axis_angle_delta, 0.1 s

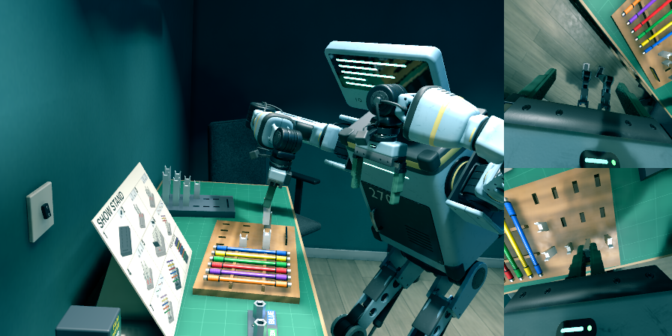R 409 -238 121, 17 -13 -98, -57 -82 0, 9. L 398 169 289, 0 0 -100, 0 -100 0, 110. Base. Camera 1175 856 601, -52 -81 -27, -85 52 6

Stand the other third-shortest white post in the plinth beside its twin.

right position: 1.0 -3.7 2.2; rotation: 0.00 0.00 1.00 0.5; gripper: 0.0
left position: 0.0 0.0 0.0
base: 0.0 0.0 0.0
